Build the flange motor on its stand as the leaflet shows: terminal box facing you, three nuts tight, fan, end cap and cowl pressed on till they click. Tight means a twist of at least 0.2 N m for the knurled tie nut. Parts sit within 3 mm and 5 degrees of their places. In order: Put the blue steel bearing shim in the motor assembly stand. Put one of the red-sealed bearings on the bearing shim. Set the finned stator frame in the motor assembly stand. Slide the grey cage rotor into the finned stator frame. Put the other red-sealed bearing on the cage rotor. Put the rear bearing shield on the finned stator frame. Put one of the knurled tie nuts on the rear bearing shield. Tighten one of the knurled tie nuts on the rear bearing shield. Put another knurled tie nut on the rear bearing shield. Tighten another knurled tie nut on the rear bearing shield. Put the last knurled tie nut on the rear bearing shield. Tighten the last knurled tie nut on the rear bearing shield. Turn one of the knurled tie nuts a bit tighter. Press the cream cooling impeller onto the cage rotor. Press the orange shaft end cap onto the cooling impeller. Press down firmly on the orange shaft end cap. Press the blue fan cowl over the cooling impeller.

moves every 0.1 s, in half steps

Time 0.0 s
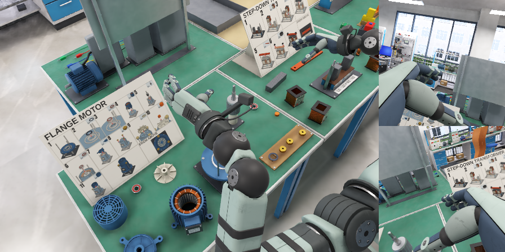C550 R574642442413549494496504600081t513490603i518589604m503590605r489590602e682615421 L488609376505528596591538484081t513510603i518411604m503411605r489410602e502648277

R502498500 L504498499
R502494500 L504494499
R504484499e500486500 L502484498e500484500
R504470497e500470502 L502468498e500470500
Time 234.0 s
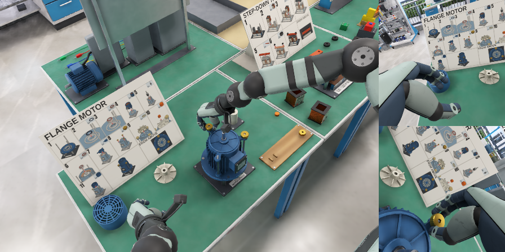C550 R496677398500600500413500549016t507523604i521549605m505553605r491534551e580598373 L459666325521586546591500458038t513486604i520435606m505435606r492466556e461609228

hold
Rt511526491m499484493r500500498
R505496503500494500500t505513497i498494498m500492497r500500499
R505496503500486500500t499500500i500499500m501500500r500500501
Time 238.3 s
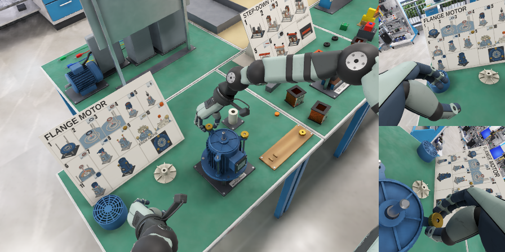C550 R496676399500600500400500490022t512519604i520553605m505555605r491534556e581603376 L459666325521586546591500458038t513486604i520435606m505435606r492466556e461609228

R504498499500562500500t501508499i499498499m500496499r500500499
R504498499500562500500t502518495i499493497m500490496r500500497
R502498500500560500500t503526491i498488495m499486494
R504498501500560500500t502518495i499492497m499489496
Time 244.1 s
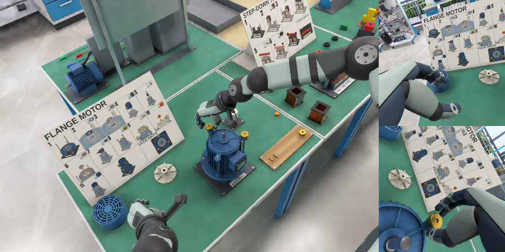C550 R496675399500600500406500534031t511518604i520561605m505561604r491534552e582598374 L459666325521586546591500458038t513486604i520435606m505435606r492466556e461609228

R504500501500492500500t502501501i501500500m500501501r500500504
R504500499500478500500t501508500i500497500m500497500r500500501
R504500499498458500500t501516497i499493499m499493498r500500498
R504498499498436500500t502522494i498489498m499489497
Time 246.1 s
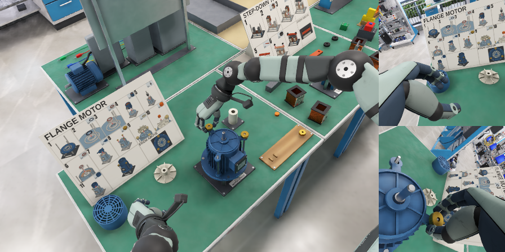C550 R497676399500600500409500460021t512522605i520555606m505555606r491534555e578607375 L460666326521586546591500458038t513486604i520435606m505435606r492466556e461609228

R504500499500544500500t501513497i499495498m500495497r500500499
R506498499500552500500t503526491i498490496m499491495r500500498
R504498499500554500500t505535485i498485495m499486492e517488504
R502498500500554500500t507532485i498484494m499484492r500500498
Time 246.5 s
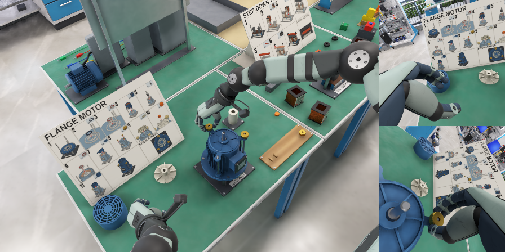C550 R497676399500600499400500496017t509524604i520553605m505554605r491534554e582602376 L460666325521586546591500458038t513486604i520435606m505435606r492466556e461609228

R502496500500552500500r500500498
R502496502500552500500t511531486m499483492r500500498
R502496500500550500500i497484494r500500498
R502496500502532502500
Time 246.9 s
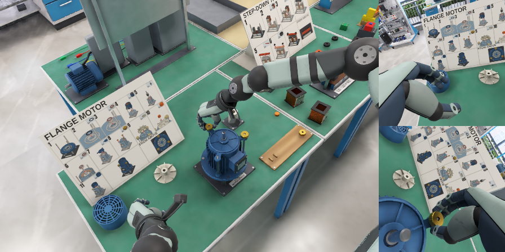C550 R497676399500600499406501533015t506525603i521552605m504553605r491534551e583599375 L459666326521586546591500458038t513486604i520435606m505435606r492466556e461609228

Rt513531485m500485493r500500498
R504496499500502500500
Rt515531485i495485494r500501498
R502496498
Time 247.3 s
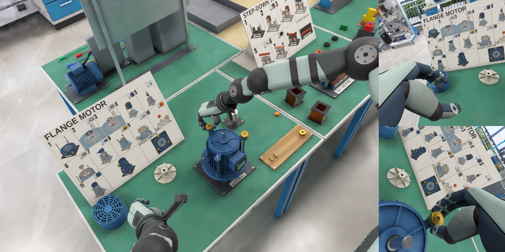C550 R497676399500600500407500538014t507526603i523552605m505553605r491534549e582599374 L460666326521586546591500458038t513486604i520435606m505435606r492466556e461609228

Rt512524491i496488496m499488495
R502496498500492500500t504509498i499496499m500496499r500499500
R502496498500484500500t499500500i501500500m500501500r500499501
R502494498500480500500
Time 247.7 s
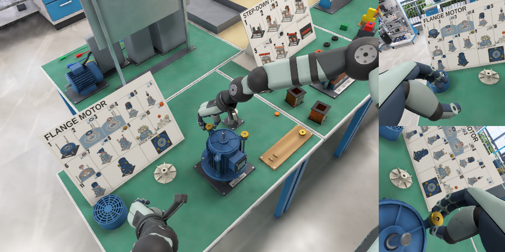C550 R497676399500600500405500532017t507524604i523553605m505554605r492534549e583599375 L460666326521586546591500458038t513486604i520435606m505435606r492466556e461609228

R504494497500480500500t500500499i500501499
R504496499500486500500t501500499m500501499
Rt501498500i500503500m500503500
Rt503494500i500507500m500507500r500500502
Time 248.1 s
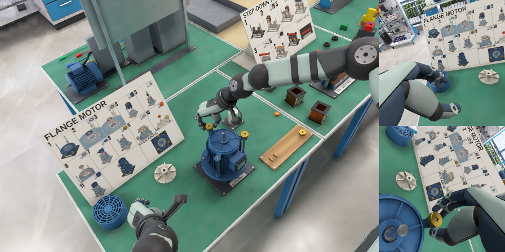C550 R497676399500600500403500522021t506522603i523555605m505556605r491534549e583599375 L460666326521586546591500458038t513486604i520435606m505435606r492466556e461609228

Rt505494500i498507500r500500504
Rt505499501i498502501m500501500r500500504
R502494500t503498501i498502501m500501500r500500504
R504486499i499502501m500501500
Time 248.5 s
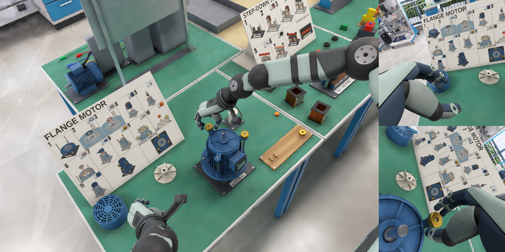C550 R497676399500600499403500522030t511518604i521560605m505561605r491534553e583599375 L460666325521586546591500458038t513486604i520435606m505435606r492466556e461609228

R508474501498502500500t501498500
R516466502494504503500t501500500i499500500m500499500
R533462505485510506500t501498500i500502500m500502500
R554464511477514509500
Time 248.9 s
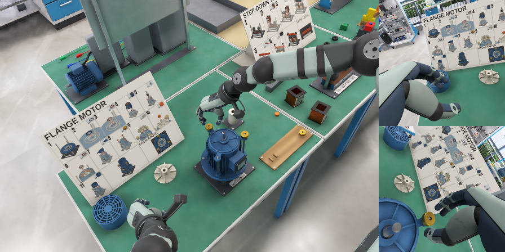C550 R498670399499600496403500524033t512516604i520562606m505562605r491534555e588596376 L459666325521586546591500458038t513486604i520435606m505435606r492466556e461609228

R575474518469520510500m500502500
R594490523465526513500
R608508523469532510500
R616524522478534505500
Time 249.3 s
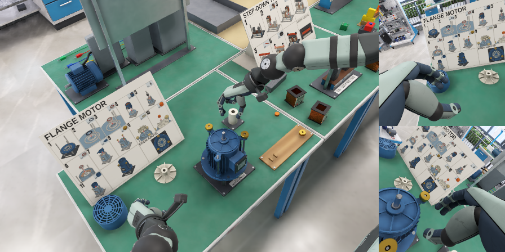C550 R517667403487596474410499543036t513515605i520564606m505564605r491534555e609598381 L460666326521586546591500458038t513486604i520435606m505435606r492466556e461609228

R618538522490534499500e602526506
R618550520499534492500e593526499
R616556518508536487500
R616560518514536484500
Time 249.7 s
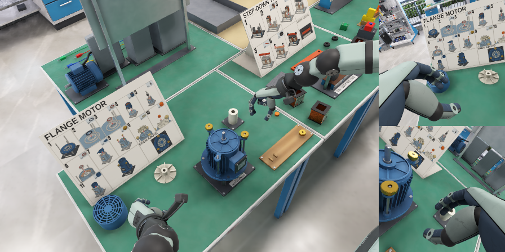C550 R539675407483595474422503562036t513515605i520564606m505564605r491534555e630603381 L460666326521586546591500458038t513486604i520435606m505435606r492466556e461609228

R617562516516534484500
R617562516516534482500
R613560516514534482500
R609558517514532484500
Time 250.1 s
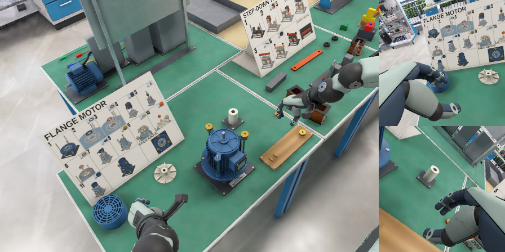C550 R566690412491599490443503582036t513515605i520564606m505564605r491534555e643608378 L460666326521586546591500458038t513486604i520435606m505435606r492466556e461609228

R595552515512528486500e543538488
R578542511510524488500e533532489
R560532508509518491500e519522493
R539520505507512493500e510514497
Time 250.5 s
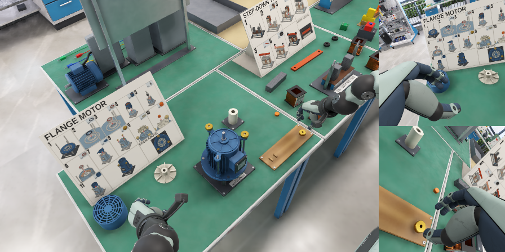C550 R583700416498600499459500591036t513515605i520564606m505564605r491534555e652615375 L460666326521586546591500458038t513486604i520435606m505435606r492466556e461609228

R520510501503506495500
hold
hold
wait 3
R500496498
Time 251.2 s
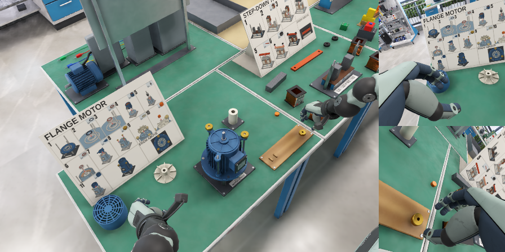C550 R586701416500600500462500592036t513515605i520564606m505564605r491534555e652616375 L460666326521586546591500458038t513486604i520435606m505435606r492466556e461609228

hold
hold
hold
R498510498
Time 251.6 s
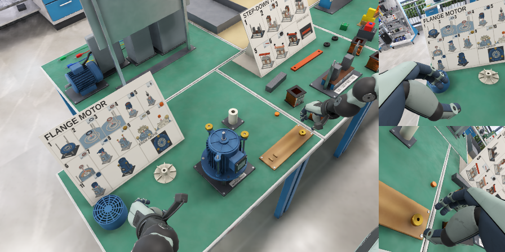C550 R586701416500600500462500592036t513515605i520564606m505564605r491534555e652616375 L460666326521586546591500458038t513486604i520435606m505435606r492466556e461609228

R494524501
R492544503
R490554503
R492552501
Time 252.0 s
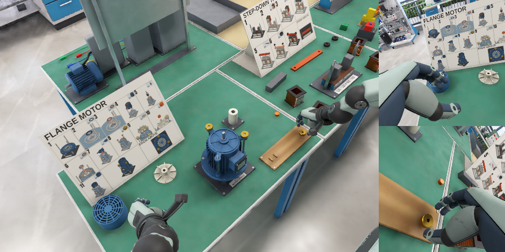C550 R583711417500600500462500592036t513515605i520564606m505564605r491534555e646617378 L460666326521586546591500458038t513486604i520435606m505435606r492466556e461609228

R496542501
R500526500
R500512498
hold
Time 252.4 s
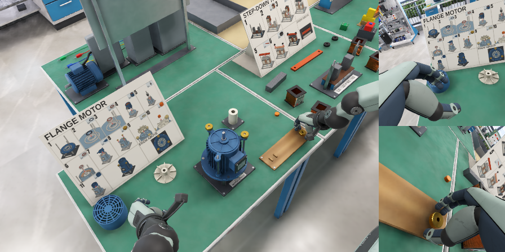C550 R583716417500600500462500592036t513515605i520564606m505564605r491534555e642618380 L460666326521586546591500458038t513486604i520435606m505435606r492466556e461609228

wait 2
R502500500t500504500i500495500m500496500
Rt500506500i500493500m500495500
Ri500493500m500495500
Rt500505500i500493500m500495500
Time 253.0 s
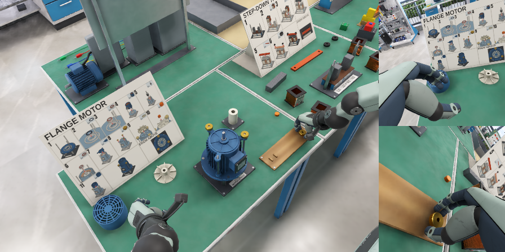C550 R583716417500600500462500592026t513520605i520558606m505559605r491534555e642618381 L460666326521586546591500458038t513486604i520435606m505435606r492466556e461609228

Rt500504500i500493499m500495500
Rt500504500i500493499m500495500
Rt500499500i499498500m500495500
Rt500504499i499498499m500499499
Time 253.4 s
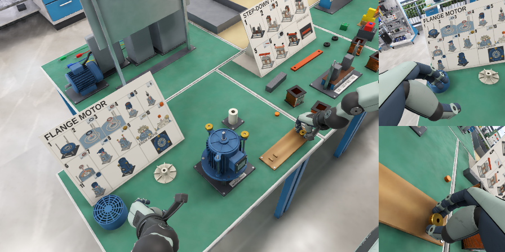C550 R583716417500600500462500592020t513521605i521552606m505555606r491534555e642618381 L460666326521586546591500458038t513486604i520435606m505435606r492466556e461609228

Rt501510497i499496498m500498498r500500498
Rt501515496i499494498m500496498
Rm500495498r500500497
Ri499493498m500494498
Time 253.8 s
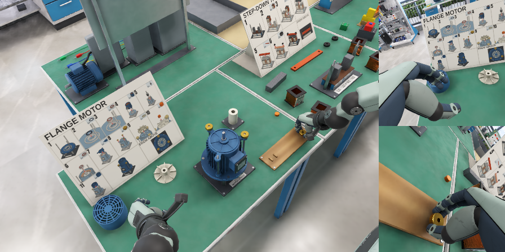C550 R583716417500600500462500592018t513523604i520552605m505555605r491534553e642618381 L460666326521586546591500458038t513486604i520435606m505435606r492466556e461609228

Rr500500498
Rr500500498
hold
R502496498r500500498
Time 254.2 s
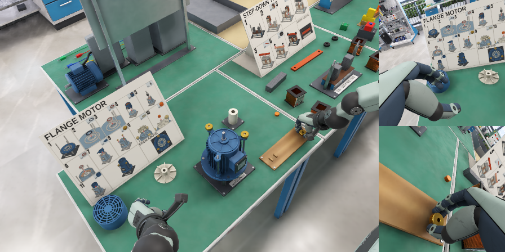C550 R583716417500600500462500592018t512523604i521552605m505555605r492534551e642618381 L460666326521586546591500458038t513486604i520435606m505435606r492466556e461609228

R502492498
R497484496500498500500r500501498
R491472495500494500500
R482458488500486500500
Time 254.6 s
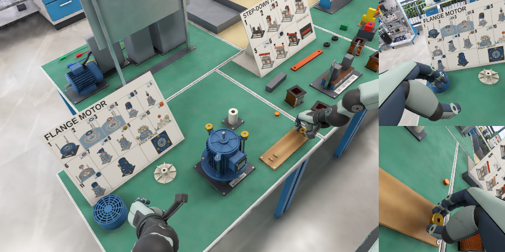C550 R582713417500600500460500592018t512523604i521552605m505555605r491534549e643617380 L460666326521586546591500458038t513486604i520435606m505435606r492466556e461609228

R471448480500474500500
R458438472500462500500t502512497r500501499e513482490
R443430466500450500500e505480493
R432428459500440500500
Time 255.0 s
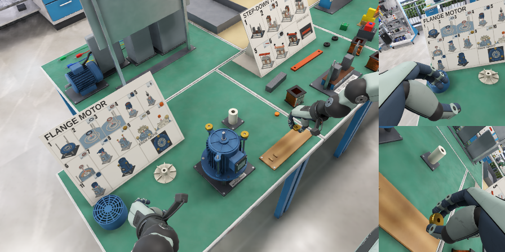C550 R574701412500600500437500578018t513523604i521552605m505555605r491535548e646613378 L460666326521586546591500458038t513486604i520435606m505435606r492466556e461609228

R423428454500434500500
R419428453500430500500
R419428453500430500500
R419428453498430500500
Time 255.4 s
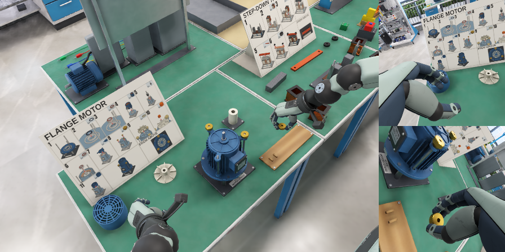C550 R555684401500600501405500532018t513523604i521552605m505555605r491536547e640605378 L460666326521586546591500458038t513486604i520435606m505435606r492466556e461609228

R421428453498430500500
R421428453500430500500
R420430451500430500500
R423438452498430500500
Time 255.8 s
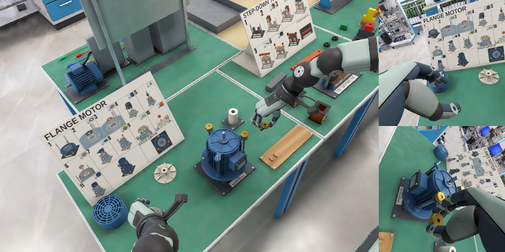C550 R538669391501600501402501481018t513523604i521552605m505555605r491536547e626595378 L460666326521586546591500458038t513486604i520435606m505435606r492466556e461609228

R427448456498430500500
R434460459500430500500
R440474462500430500500
R442484464498430502500
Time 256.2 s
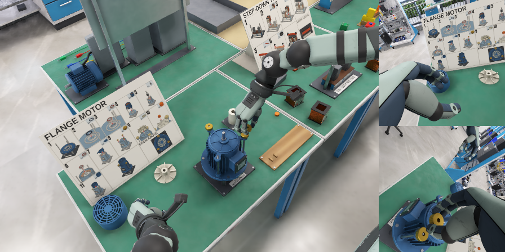C550 R524662383501600501424501435018t513523604i521552605m505555605r491536547e606590377 L460666326521586546591500458038t513486604i520435606m505435606r492466556e461609228

R447494465498430500500
R449500467500430500500
R451500469500430500500
R453502468500430500500
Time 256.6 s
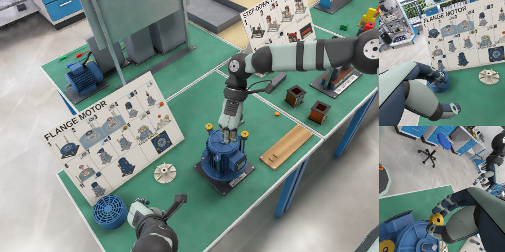C550 R512662376500600500466500406018t513523604i521552605m505555605r491536547e584593372 L459666326521586546591500458038t513486604i520435606m505435606r492466556e461609228

R453506468500432500500
R460512471500440500500
R466518476500450500500
R475524483502462500500
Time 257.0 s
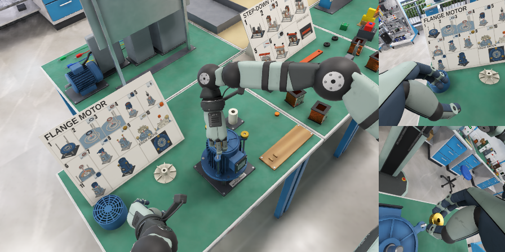C550 R503665371500600500507500400018t513523604i521552605m505555605r491536547e565602364 L459666325521586546591500458038t513486604i520435606m505435606r492466556e461609228

R484526486500472502500
R495522491500484502500
R502518498
R504510499
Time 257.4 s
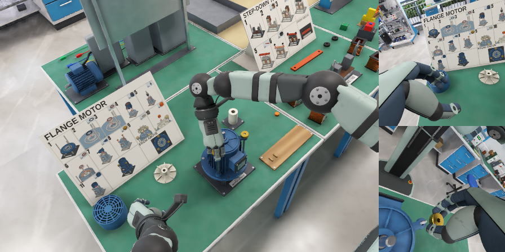C550 R501670370500600500518500402018t513523604i521552605m505555605r491536547e560608362 L460666326521586546591500458038t513486604i520435606m505435606r492466556e461609228

R504504499
hold
hold
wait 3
R508498501
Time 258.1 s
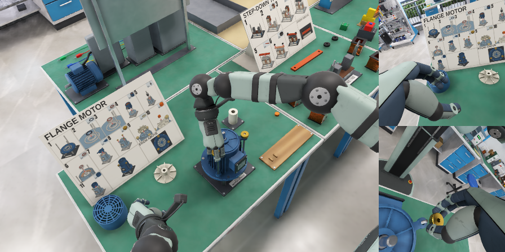C550 R501670370500600500517500401018t513523604i521552605m505555605r491536547e560608362 L459666326521586546591500458038t513486604i520435606m505435606r492466556e461609228

hold
hold
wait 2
R506502499
R508504499
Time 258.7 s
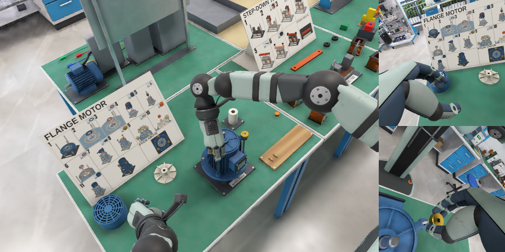C550 R502670370500600500517500401018t513523604i521552605m505555605r491536547e560608362 L459666326521586546591500458038t513486604i520435606m505435606r492466556e461609228

R510506501
R508508501
R506508501
R504510499
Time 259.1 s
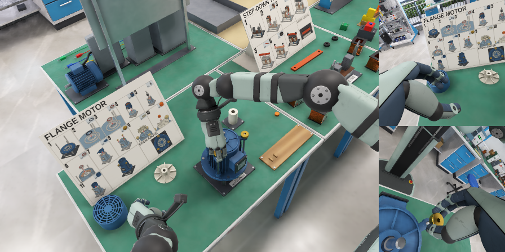C550 R503672370500600500517500401018t513523604i521552605m505555605r491536547e560608362 L460666326521586546591500458038t513486604i520435606m505435606r492466556e461609228

R504510497
R504510497
R504508499
R504506499
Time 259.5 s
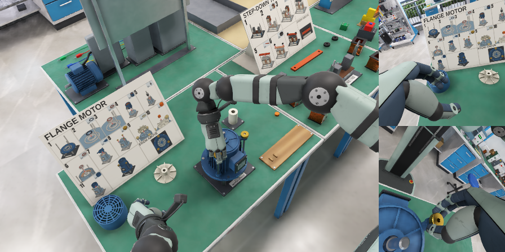C550 R503675370500600500517500401018t513523604i521552605m505555605r491536547e560610363 L459666325521586546591500458038t513486604i520435606m505435606r492466556e461609228

hold
R504500499
hold
hold
R504500499500544500500
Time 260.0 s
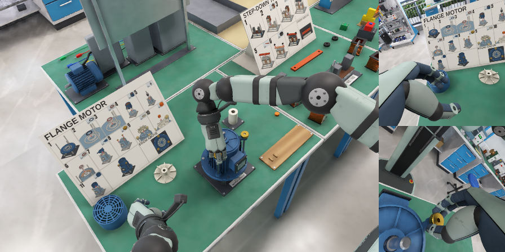C550 R502675370500600501514500401018t513523604i521552605m505555605r491536547e560610363 L459666325521586546591500458038t513486604i520435606m505435606r492466556e461609228

R502502500500590500500t501513496m499493497r500501499
R502500500500610502500
R500500502500612502500e592474554
R498500502498614500500
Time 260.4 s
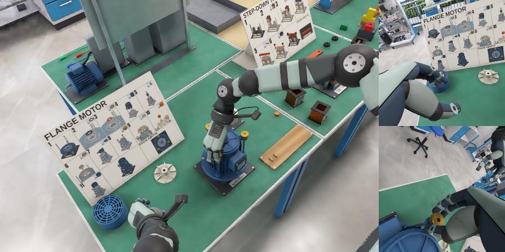C550 R502675370500600501440501420017t513523604i521552605m505555605r491537547e577601372 L460666325521586546591500458038t513486604i520435606m505435606r492466556e461609228

R498500502500612500500
R499500504500612502500
R499500504500612502500
R499500504500612502500
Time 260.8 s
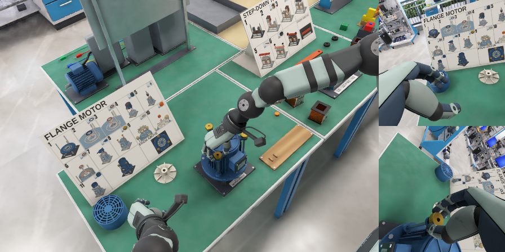C550 R502675370501600500401501488017t514523604i521552605m505554604r491537546e589598377 L460666325521586546591500458038t513486604i520435606m505435606r492466556e461609228

R499498506500612502500e477482481
R499498506500612502500
R499500506500612500500m500495498
R501498508502612500500
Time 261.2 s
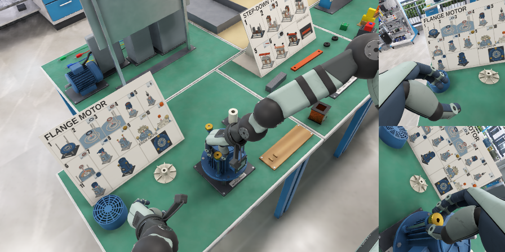C550 R501675370501600499417501555017t514522604i521551605m504553604r491537546e580594371 L460666325521586546591500458038t513486604i520435606m505435606r492466556e461609228

R501498508502606502500t500511497i499496499m500497499
R503498506502576502500t500504499i500499500m500499500
R503498506502536500500t500501500i500501500m500501500
R503500506500474500500t501500500i500502500m500501500e521504521
